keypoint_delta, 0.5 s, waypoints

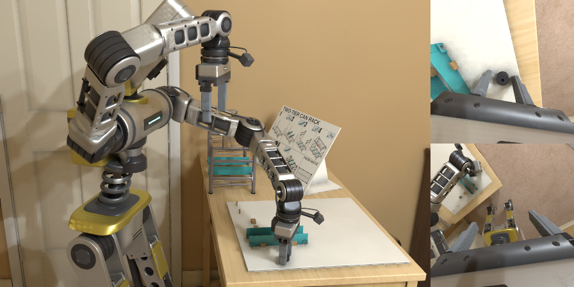R 2 266 1077, 0 100 0, -31 0 -95, 110. L 216 717 1153, 0 100 1, -40 1 -92, 46. Base. Camera 742, 0 31 95, 100 -1 0

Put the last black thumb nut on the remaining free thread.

R500500500 L500501500514501531487501469 B500500500
